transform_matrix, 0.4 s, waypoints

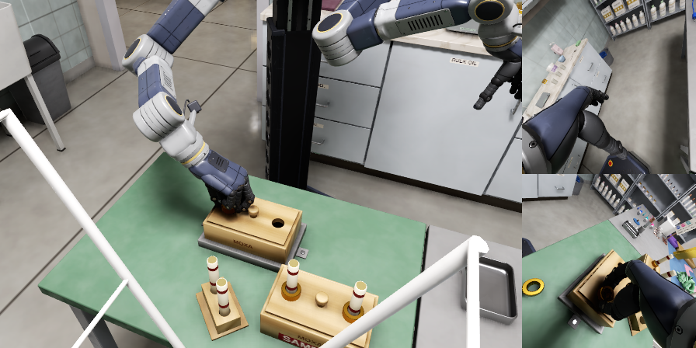R 505 -262 90, 0 0 -100, 32 95 0, 26, tips 14 25 124, 24 66 126, 7 66 126, -10 40 62, -21 39 56. L 447 315 256, 4 -2 -100, 20 -98 3, 96, tips 15 12 123, 21 -106 124, 4 -106 125, -13 -107 122, -28 -104 102. Base. Camera 1086 -282 682, -74 11 -66, 14 99 1
right matrix: -0.948 0.319 0.000 0.505 0.319 0.948 -0.004 -0.262 -0.001 -0.004 -1.000 0.090; gripper: 0.026; thumb: 0.014 0.025 0.124; index: 0.024 0.066 0.126; middle: 0.007 0.066 0.126; ring: -0.010 0.040 0.062; little: -0.021 0.039 0.056
left matrix: 0.979 0.201 0.036 0.447 0.202 -0.979 -0.023 0.315 0.030 0.030 -0.999 0.256; gripper: 0.096; thumb: 0.015 0.012 0.123; index: 0.021 -0.106 0.124; middle: 0.004 -0.106 0.125; ring: -0.013 -0.107 0.122; little: -0.028 -0.104 0.102
base: 0.000 0.000 0.000

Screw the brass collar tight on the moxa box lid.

right matrix: -0.414 0.910 -0.004 0.505 0.910 0.414 -0.002 -0.262 0.000 -0.005 -1.000 0.090; gripper: 0.011; thumb: 0.017 0.045 0.119; index: 0.022 0.055 0.123; middle: 0.005 0.056 0.121; ring: -0.010 0.041 0.058; little: -0.021 0.040 0.053
left matrix: 0.979 0.201 0.036 0.448 0.202 -0.979 -0.024 0.315 0.030 0.030 -0.999 0.256
